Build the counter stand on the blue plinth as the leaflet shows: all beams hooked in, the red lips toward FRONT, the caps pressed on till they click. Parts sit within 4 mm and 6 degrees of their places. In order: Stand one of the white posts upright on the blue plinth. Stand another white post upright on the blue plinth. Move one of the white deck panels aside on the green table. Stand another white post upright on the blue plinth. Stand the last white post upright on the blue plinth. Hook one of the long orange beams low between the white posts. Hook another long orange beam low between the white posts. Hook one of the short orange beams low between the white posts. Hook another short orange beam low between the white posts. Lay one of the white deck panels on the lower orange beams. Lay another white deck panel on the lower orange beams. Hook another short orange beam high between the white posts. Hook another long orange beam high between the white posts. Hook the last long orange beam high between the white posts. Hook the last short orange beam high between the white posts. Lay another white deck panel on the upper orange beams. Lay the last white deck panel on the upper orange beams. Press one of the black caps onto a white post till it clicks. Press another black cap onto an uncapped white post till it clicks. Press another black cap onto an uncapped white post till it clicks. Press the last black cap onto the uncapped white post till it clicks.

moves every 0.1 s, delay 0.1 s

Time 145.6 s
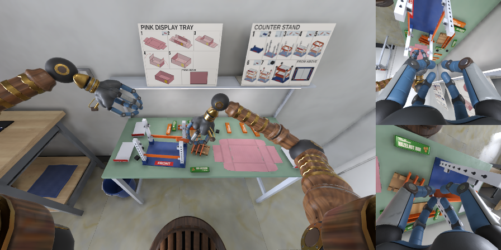C545 R504645364453588490426467559026t500476677i523497677m498522677r481501676e623615323 L439596377564573524428546553029t500525679i524500678m500476679r476500679e335562275 E500546

R472473495485516510500e485508506
R473473499484515510500e485505505 L501498498
R473475501483515509500e483507506
R474477502482514509500e482508507
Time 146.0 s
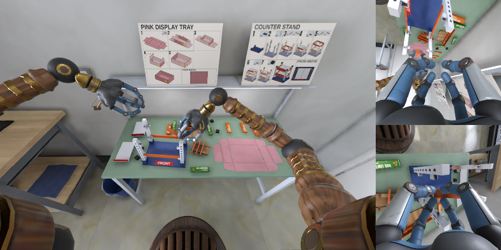C545 R491632363439578484447476582026t500476677i523497677m498522677r481501676e617617327 L439595377565572525429546553029t500525679i524500679m500476679r476500679e335561275 E500546

R473478502481513508500e482507507
R473478502481513508500e481506507
R473478502481512507500e482506507
R474479502480511507500e481506507
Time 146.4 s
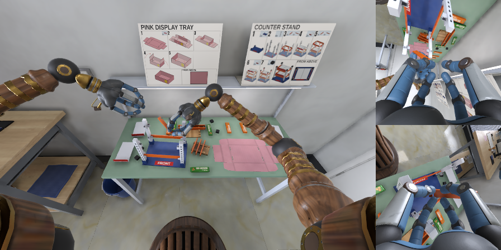C545 R478622364428565476467498594026t500476677i523497677m498522677r481501676e609619330 L439596377565572525429546553029t500525679i524500679m500476679r476500679e335561274 E500546

R473479502479511507500
R474480502479510506500
R477482502481508505500
R481485501485507504500
